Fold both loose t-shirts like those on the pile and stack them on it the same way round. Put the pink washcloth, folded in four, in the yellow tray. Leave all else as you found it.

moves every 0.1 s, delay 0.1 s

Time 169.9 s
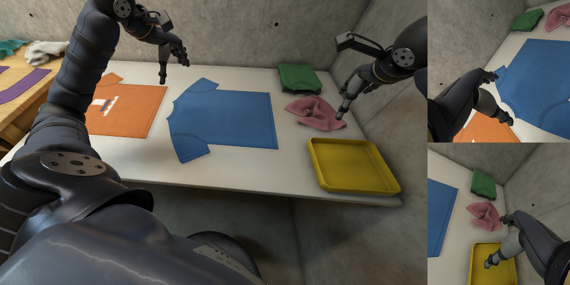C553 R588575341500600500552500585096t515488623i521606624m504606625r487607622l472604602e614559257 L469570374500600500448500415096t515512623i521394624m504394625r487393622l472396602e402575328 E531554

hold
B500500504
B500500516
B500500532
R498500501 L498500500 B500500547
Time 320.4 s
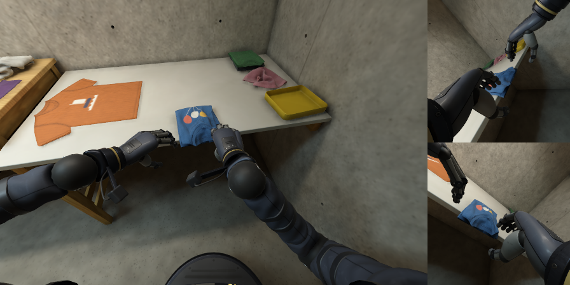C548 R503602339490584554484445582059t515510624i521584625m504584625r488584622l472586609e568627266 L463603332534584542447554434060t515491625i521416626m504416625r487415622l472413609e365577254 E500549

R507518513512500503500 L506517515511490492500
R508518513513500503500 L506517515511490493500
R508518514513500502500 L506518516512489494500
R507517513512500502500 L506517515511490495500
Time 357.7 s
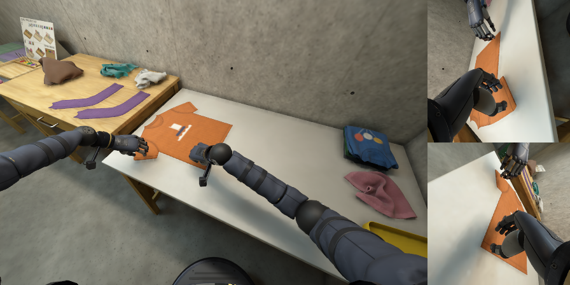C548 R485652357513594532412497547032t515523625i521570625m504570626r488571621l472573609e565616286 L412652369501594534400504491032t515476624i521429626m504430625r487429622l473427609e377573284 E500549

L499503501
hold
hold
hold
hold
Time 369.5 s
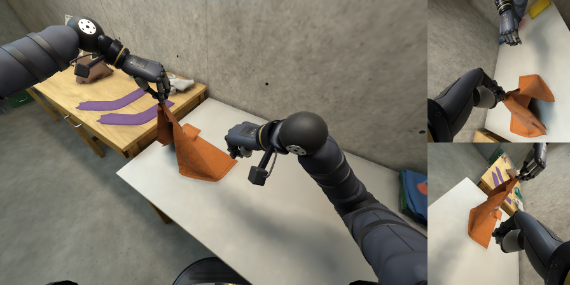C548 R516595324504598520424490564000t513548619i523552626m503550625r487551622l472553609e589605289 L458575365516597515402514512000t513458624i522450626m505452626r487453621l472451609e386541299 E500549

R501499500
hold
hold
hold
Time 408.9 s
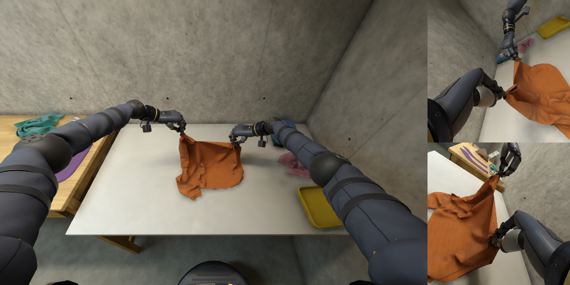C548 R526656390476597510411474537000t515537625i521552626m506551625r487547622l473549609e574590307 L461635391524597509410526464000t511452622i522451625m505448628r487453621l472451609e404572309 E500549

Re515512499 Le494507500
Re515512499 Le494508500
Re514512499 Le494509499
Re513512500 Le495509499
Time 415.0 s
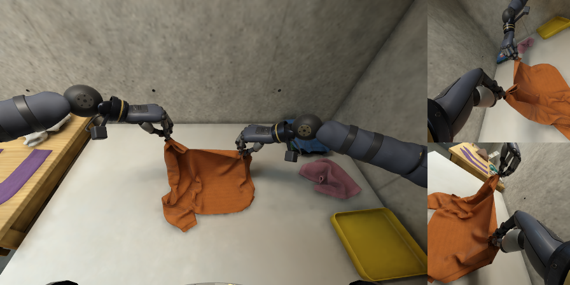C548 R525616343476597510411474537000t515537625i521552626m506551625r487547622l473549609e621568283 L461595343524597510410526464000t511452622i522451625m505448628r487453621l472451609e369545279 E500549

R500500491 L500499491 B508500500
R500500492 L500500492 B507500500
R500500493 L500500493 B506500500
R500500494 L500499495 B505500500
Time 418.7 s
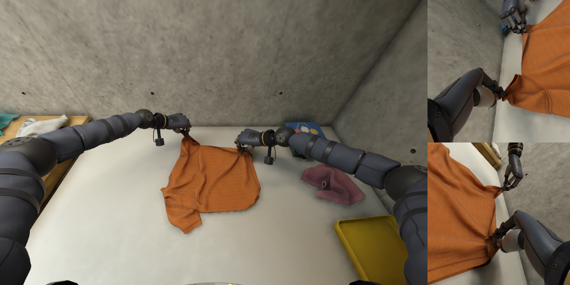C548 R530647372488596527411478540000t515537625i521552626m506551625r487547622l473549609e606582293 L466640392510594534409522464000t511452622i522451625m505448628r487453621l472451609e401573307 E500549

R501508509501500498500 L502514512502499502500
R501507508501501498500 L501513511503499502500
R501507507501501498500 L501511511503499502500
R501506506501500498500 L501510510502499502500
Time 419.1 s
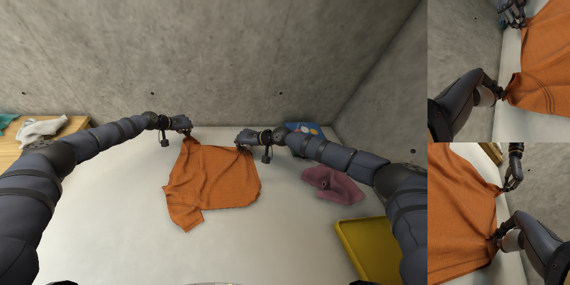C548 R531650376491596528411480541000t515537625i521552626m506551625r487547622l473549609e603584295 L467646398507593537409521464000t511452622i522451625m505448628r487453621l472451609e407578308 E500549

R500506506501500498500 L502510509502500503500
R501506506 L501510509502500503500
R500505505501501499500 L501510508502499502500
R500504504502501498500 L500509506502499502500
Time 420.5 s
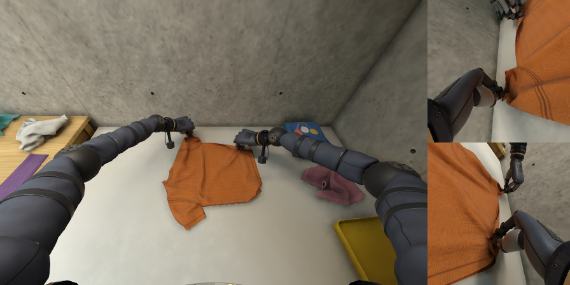C548 R531654380495595531410482541000t515537625i521552626m506551625r487547622l473549609e600585297 L467653404501591541408517464000t511451622i522451625m505448628r487453621l472451609e416583310 E500549

hold
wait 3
R500497500 L500492499
R500494500499500500500 L500485497e488485502
R500493500 L499480495499500499500
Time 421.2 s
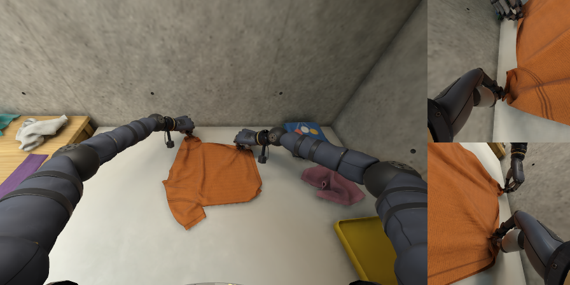C548 R531653379495595530410483541000t515537625i521552626m506551625r487547622l473549609e600585297 L467650403501591541408517464000t511451622i522451625m505448628r487453621l472451609e414580310 E500549

R500492499499500500500 L499481493498500499500
R500491499 L500481492498500499500
R500491499499500501500 L500481492498500499500
R500492499498499501500 L500481491498501499500
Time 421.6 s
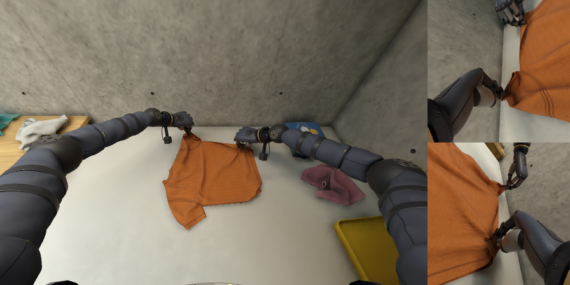C548 R531649379495596529410483541000t515537625i521552626m506551625r487547622l473549609e601583297 L467642400502592538409518463000t511451622i522451625m505448628r487453621l472451609e407573310 E500549

R500491499 L500481490498501499500
R500491498498500501500 L500480490498500499500e488480499
R500491498498500501500 L499480489497500499500
R500489498498499501500 L500479488497501499500
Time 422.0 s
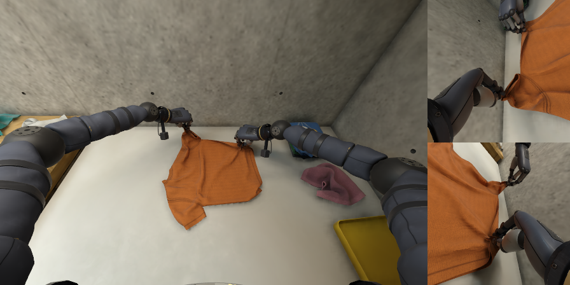C548 R531645378493596526410483541000t515537625i521552626m506551625r487547622l473549609e602581297 L467633396504593535409518463000t511451622i522451625m505448628r487453621l472451609e402565309 E500549

R501489497498499501500 L500479486497502499500
R501488496497499501500 L500478484496502499500
R501487494497498501500 L501477482495502498500
R500486494497498502500 L500477481495502498500
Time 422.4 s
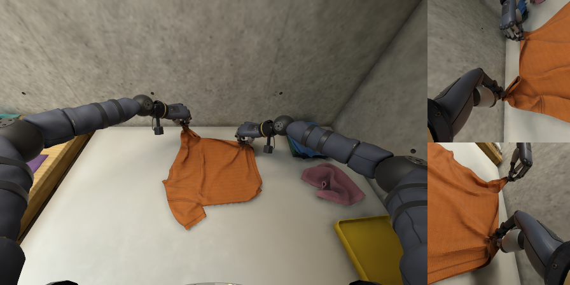C548 R531640377491597522410483540000t515537625i521552626m506551625r487547622l473549609e604579297 L467624389507595530408517465000t511452622i522451625m505448628r487453621l472451609e396559307 E500549

R500487494496498502500 L500479480495502498500e488484493
R501489494496498501500 L501482480495502498500e490485494
R501490494497498501500 L501483481495502498500
R501491493497498501500 L500485482495502498500
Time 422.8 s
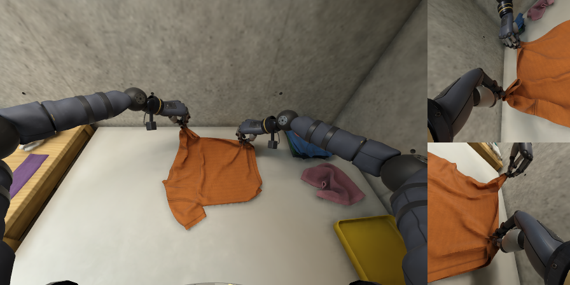C548 R532636374488598517409483538000t515537625i521552626m506551625r487547622l473549609e605578296 L467616380510597523407517466000t511452622i522451625m505448628r487453621l472451609e391553304 E500549

R500492494497498501500 L500486483496502498500
R500493494497499501500e503494500 L500488483496502499500
R501493494497499501500 L500488483495502499500
R501493494497498501500 L500489483495502499500
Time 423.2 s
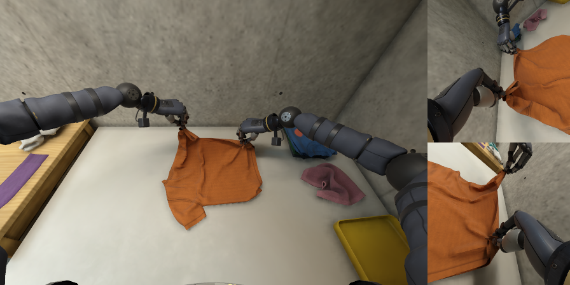C548 R532632371487598512409483537000t515537625i521552626m506551625r487547622l473549609e607575296 L467610372512598516407517468000t511452622i522451625m505448628r487453621l472451609e388550301 E500549

R500494493497498501500 L501490483495502498500
R500494493498499501500 L501491484495502498500
R500495493498499501500 L500492484496502498500
R501496493497499501500 L500493484496502499500e495495495
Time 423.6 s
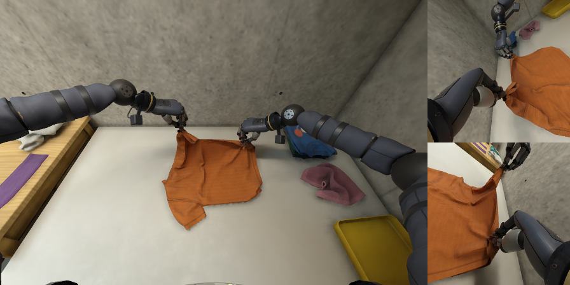C548 R532630368485598508408483535000t515537625i521552626m506551625r487547622l473549609e608575295 L468606365515598510406518470000t511452622i522451625m505448628r487453621l472451609e384549298 E500549

R501496493497499501500 L500495485495502499500e496495496
L500497491
hold
hold
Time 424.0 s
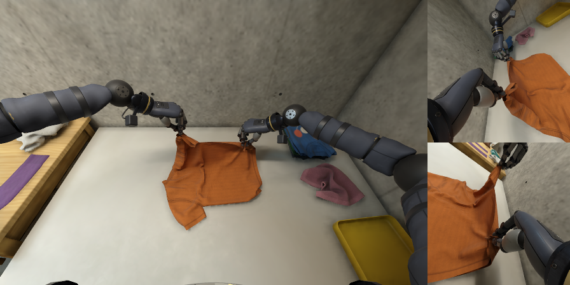C548 R532630366484599506408483535000t515537625i521552626m506551625r487547622l473549609e609575294 L468606361516599505406517470000t511452622i522451625m505448628r487453621l472451609e383549297 E500549

hold
hold
hold
R500499499 L500499498
R499496496 L500496495500498500500
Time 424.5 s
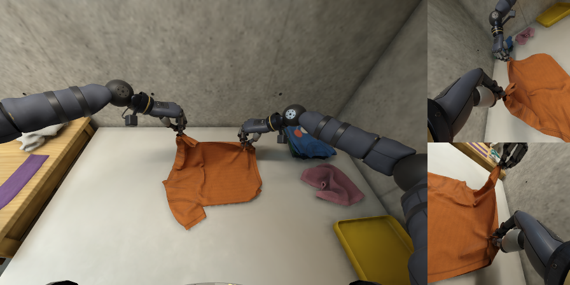C548 R532630366484599506408483535000t515537625i521552626m506551625r487547622l473549609e609575294 L468606360516599505406517470000t511452622i522451625m505448628r487453621l472451609e383549297 E500549

R499492493 L499492491500496500500
R499489492 L498489488500495500500
R498489491 L499488487500495500500
R499489491 L499489488500495500500
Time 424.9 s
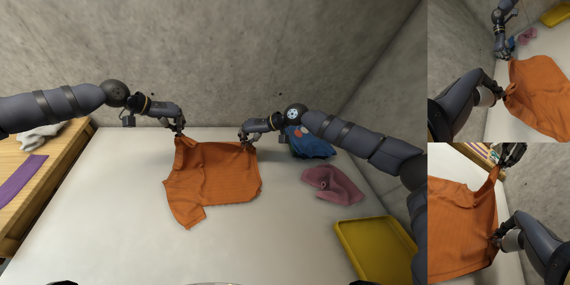C548 R531626363484599506408483535000t515537625i521552626m506551625r487547622l473549609e611573293 L467602356516599506408517464000t511452622i522451625m505448628r487453621l472451609e380545293 E500549

R499489492 L499490489500495500500
R499489492 L499490488500496500500
R499490492 L498489488500496500500
R499490492 L498489488500495500500e495488490
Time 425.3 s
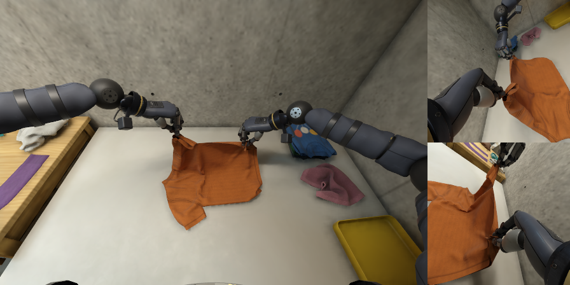C548 R531621359484599506408483535000t515537625i521552626m506551625r487547622l473549609e613571291 L467597351516598507411517458000t511452622i522451625m505448628r487453621l472451609e377542289 E500549

R498490493 L499490489500496500500
R499494495 L500494493500498500500
hold
R500500500
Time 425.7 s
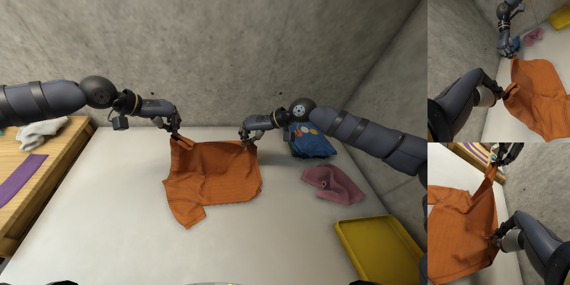C548 R530618357484599506408483535000t515537625i521552626m506551625r487547622l473549609e614569291 L466594348515598508413517455000t511452622i522451625m505448628r487453621l472451609e375538286 E500549

L500500501
hold
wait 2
L500500499
hold
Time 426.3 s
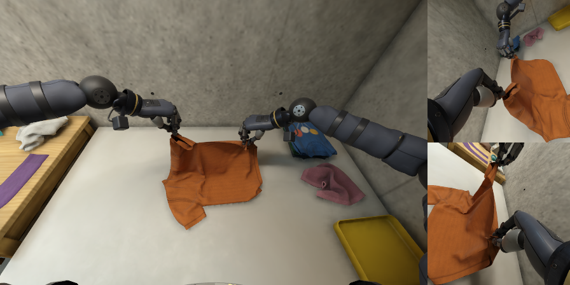C548 R530618357484599506408483535000t515537625i521552626m506551625r487547622l473549609e614569290 L466594348515599508412517455000t511452622i522451625m505448628r487453621l472451609e376538286 E500549

hold
R499499499
hold
R500500500
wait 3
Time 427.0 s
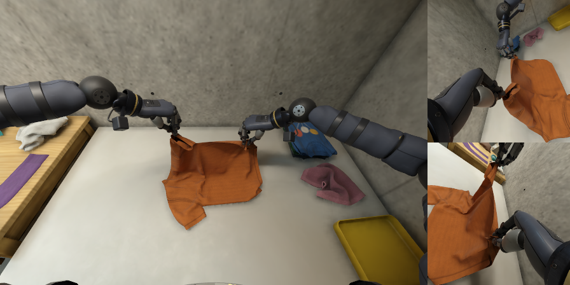C548 R530618357484599506408483535000t515537625i521552626m506551625r487547622l473549609e614569290 L466594348515599508412517455000t511452622i522451625m505448628r487453621l472451609e375538286 E500549

R491502504 L491503507
R483505509 L482506514
R479507512e484501516 L477508518
R479507513 L477508518
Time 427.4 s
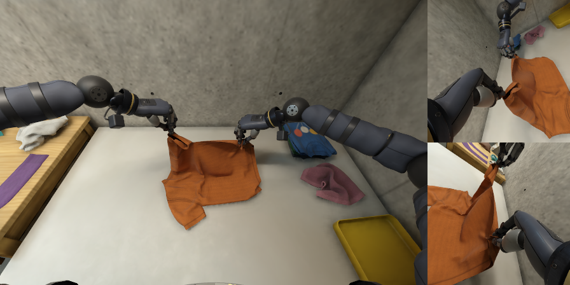C548 R524619360484599505408483535000t515537625i521552626m506551625r487547622l473549609e610570295 L460596353515599508412517455000t511452622i522451625m505448628r487453621l472451609e374541286 E500549

R480505512501500500500 L478507517
R480506511 L479507516500499500500
R480506510 L479507517e500506501
R480506511 L478508517e501503502
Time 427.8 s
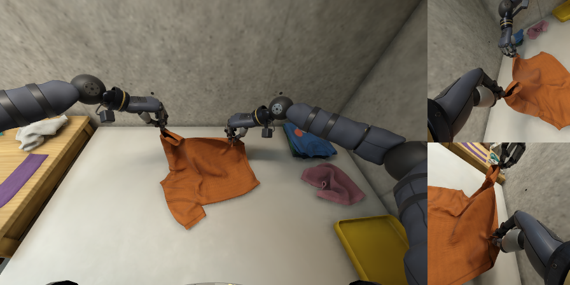C548 R515622366484598506408483534000t515537625i521552626m506551625r487547622l473549609e602571301 L451599360515598508413517454000t511452622i522451625m505448628r487453621l472451609e374545286 E500549

R480506512 L478508517
R481506511 L480507516
R488503506 L488504510
hold
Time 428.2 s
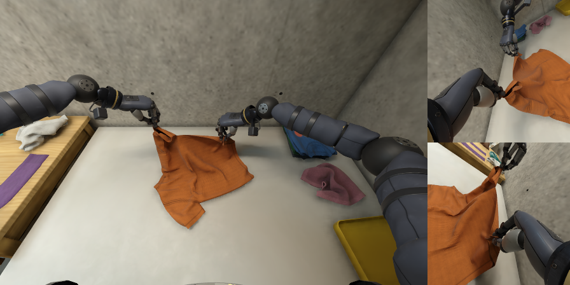C548 R508625370484599506408483534000t515537625i521552626m506551625r487547622l473549609e595573305 L443602367516598508413517454000t511452622i522451625m505448628r487453621l472451609e375547286 E500549

hold
hold
R500500500
hold
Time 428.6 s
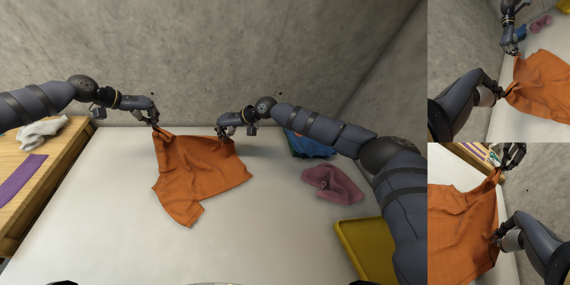C548 R508625370484598506408483535000t515537625i521552626m506551625r487547622l473549609e595573306 L443602367515598508413517454000t511452622i522451625m505448628r487453621l472451609e374547287 E500549

L500500501
L500500501
hold
hold
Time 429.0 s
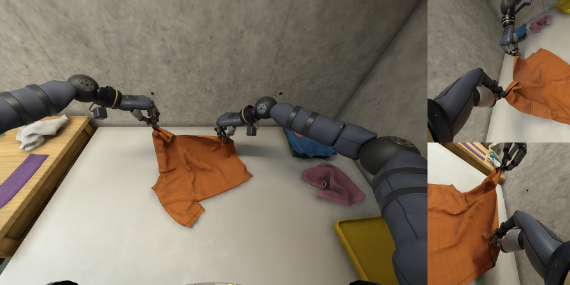C548 R508625370484598506408483535000t515537625i521552626m506551625r487547622l473549609e595573305 L443602367515598508413517454000t511452622i522451625m505448628r487453621l472451609e375547287 E500549

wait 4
R500501501 L500501501
R501506505501500500500 L500507506502500501500
R502512509502500499500 L501514512504500502500
R503514511502500499500 L502517515504500502500
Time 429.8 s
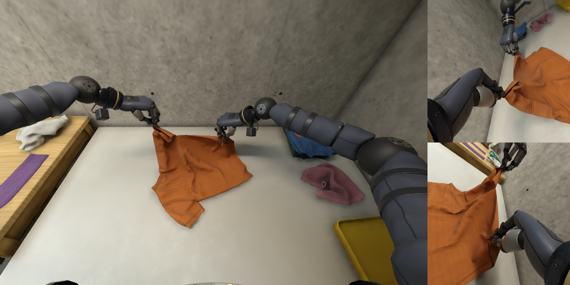C548 R509627372484598508408483534000t515537625i521552626m506551625r487547622l473549609e593575306 L443606370514598511413517455000t511452622i522451625m505448628r487453621l472451609e376549289 E500549

R503514511503501499500 L502517515504500502500
R503514510503501499500 L502517514504500502500
R504513509503500499500 L502517514505500502500
R504513509503500499500 L503517514505500502500
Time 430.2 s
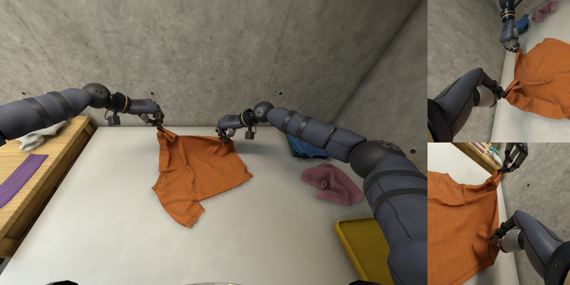C548 R510633377486598512408483534000t515537625i521552626m506551625r487547622l473549609e591578306 L444613376511598517412518456000t511451622i522451625m505448628r487453621l472451609e379553293 E500549

R504513509503501499500 L503518514504500502500
R504512509503501499500 L504519513504500502500e510507511
R505511509 L504518513504500502500
R506511508502501499500 L504519513504500502500
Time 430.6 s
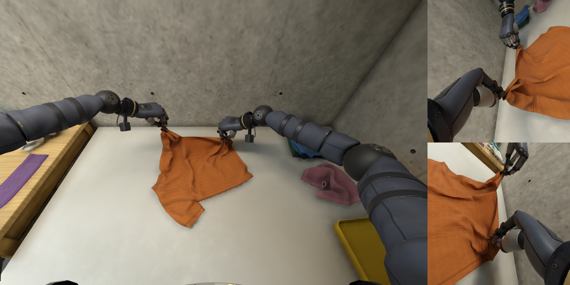C548 R512638381487598515408483534000t515537625i521552626m506551625r487547622l473549609e589581306 L445621383508597522411518457000t511451622i522451625m505448628r487453621l472451609e384556297 E500549

R506510508503501499500 L505520513504501502500
R505510508503501499500 L505521513504501502500
R506511508503501499500e497502501 L506521514504501502500
R507511508503501499500 L506522514504501502500
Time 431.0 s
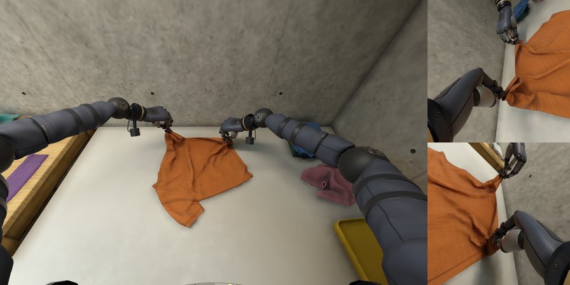C548 R515643384489597519408483535000t515537625i521552626m506551625r487547622l473549609e587582306 L448630389506596527410517459000t511451622i522451625m505448628r487453621l472451609e389563301 E500549

R508509508503502499500 L507521513504501502500
R507509507503502499500 L508520512504501502500
R508508506503502499500 L509519511504501501500
R509507504503502499500 L509517510503501501500
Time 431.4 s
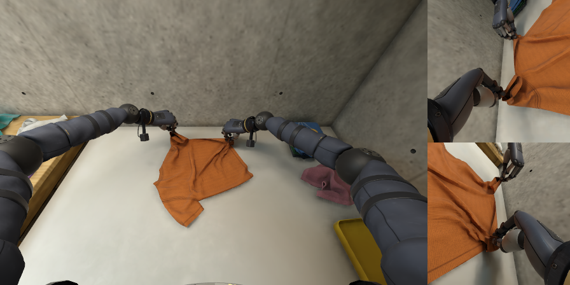C548 R518647388491597524409482537000t515537625i521552626m506551625r487547622l473549609e586584305 L451639394504594533409517462000t511451622i522451625m505448628r487453621l472451609e396570304 E500549

R510506502 L509515509503502501500e515510507
R510506500502501499500 L509513508503502501500e515508507
R510505500502501499500 L510512508503501501500e515511506
R510504499502501499500 L511511507503501501500
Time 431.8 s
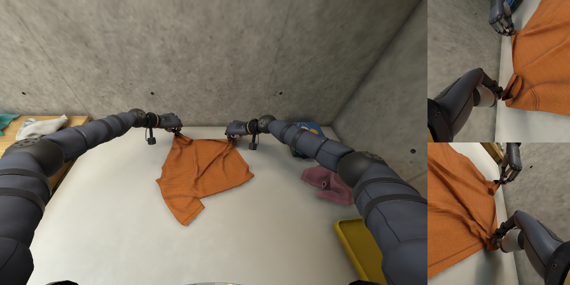C548 R522650388493596527409482538000t515537625i521552626m506551625r487547622l473549609e588585304 L455645398504593536408518465000t511451622i522451625m505448628r487453621l472451609e402575307 E500549

R510504499501501499500 L512510507502501501500
R512504498501501499500 L512509507502501501500
R512504498502501499500 L514508507502502501500
R513504498 L514508505502502501500
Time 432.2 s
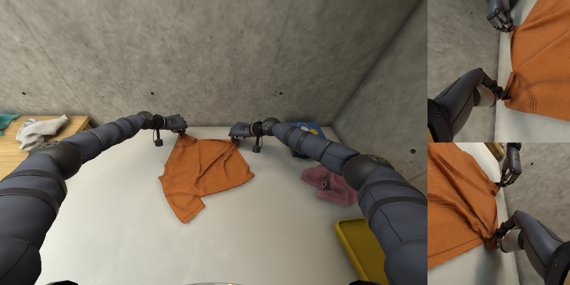C548 R527651388495595529409483539000t515537625i521552626m506551625r487547622l473549609e592586302 L461649401504592539407517468000t511451622i522451625m505448628r487453621l472451609e409579309 E500549

R513503498501502500500 L514507504502501501500
R512502498 L513505503502501501500
R511501498 L513503502501502500500
R512501498500501500500 L513502501
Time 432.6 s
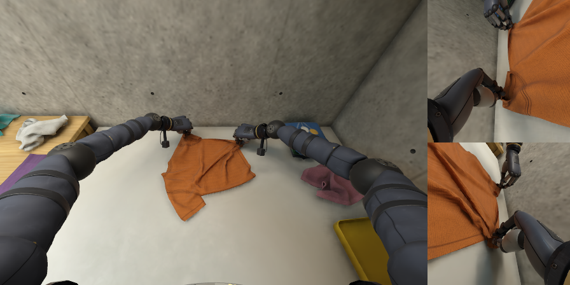C548 R532652387495595530410482540000t515537625i521552626m506551625r487547622l473549609e595587299 L466652403504591541406517470000t511451622i522451625m505448628r487453621l472451609e415582310 E500549

R512501497 L513501500500501500500
R512501497500501500500 L513500500500501500500
R512500496500502500500 L513500500500502500500
R511500495 L513501500
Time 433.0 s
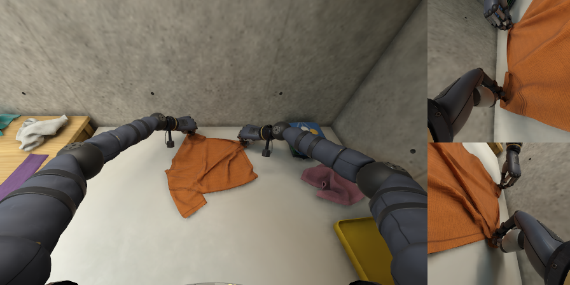C548 R537653386496595530411482542000t515537625i521552626m506551625r487547622l473549609e598587297 L472652403505591540406517472000t511451622i522451625m505447628r487453621l472451609e419582311 E500549

R512501494500501499500 L513501500500501500500
R511500494500501500500e510495495 L513500500500502500500
R511500493500502500500 L512500500
R511500493 L513500500500501500500
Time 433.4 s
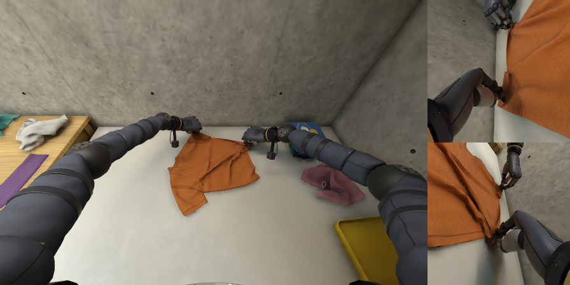C548 R542653383496595531412483544000t515537625i521552626m506551625r487547622l473549609e603585294 L478652403506591540405517474000t511451622i522451625m505447628r487453621l472451609e423583312 E500549

R512501492500501500500 L513500500500501500500
R511500492500501500500 L514500500
R511500491500502500500 L513500500500501500500e509497503
R511500490 L513500500500502500500
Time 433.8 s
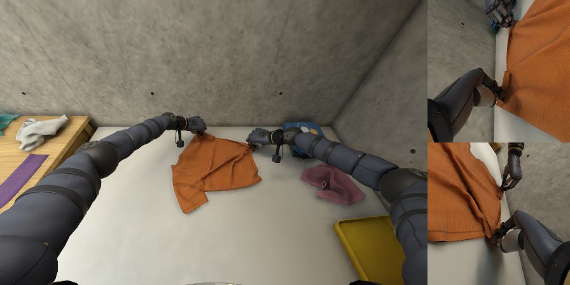C548 R547653379497595531413483546000t515537625i521552626m506551625r487547622l473549609e607584291 L484652403506591540405517475000t511451622i522451625m505447628r487453621l472451609e427583313 E500549

R511500491500501500500 L512499500
R507500495500501500500 L508500499
hold
hold
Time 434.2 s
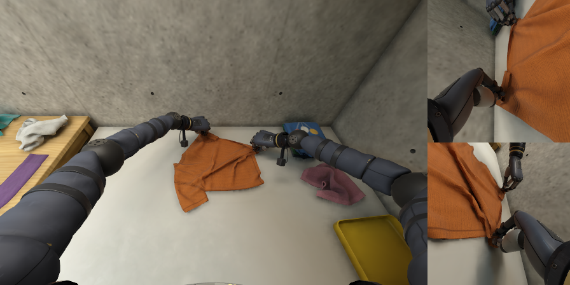C548 R550653377497595531413482547000t515537625i521552626m506551625r487547622l473549609e610584288 L487652403507591540404517477000t511451622i522451625m505447628r487453621l472451609e430582314 E500549

hold
L500500500
hold
hold
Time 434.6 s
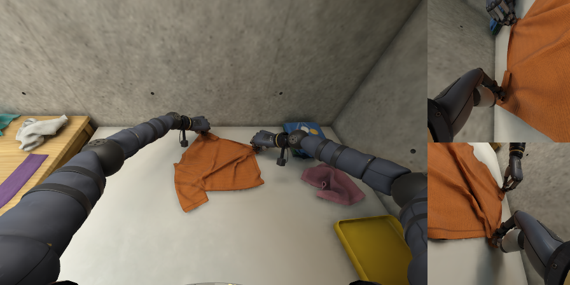C548 R550653377497595531413483547000t515537625i521552626m506551625r487547622l473549609e610584288 L487652403507591540404517477000t511451622i522451625m505447628r487453621l472451609e430583314 E500549

hold
R496491505 L497495500
R493483510501499499500 L494490500501499500500
R492481513502498499500 L492487501
